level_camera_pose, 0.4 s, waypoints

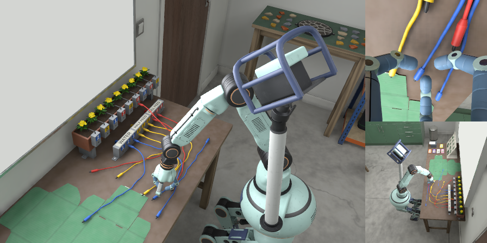R 5 1208 925, -10 99 -9, 67 0 -74, 27, tips 0 -22 132, 19 11 133, -19 10 132. Base. Camera 1228, 5 65 75, 100 -8 0
R501802481490599491567500426027t500500500i500500500m500500500 B500500500

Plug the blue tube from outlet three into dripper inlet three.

R501802481490599491567500426028i499500501
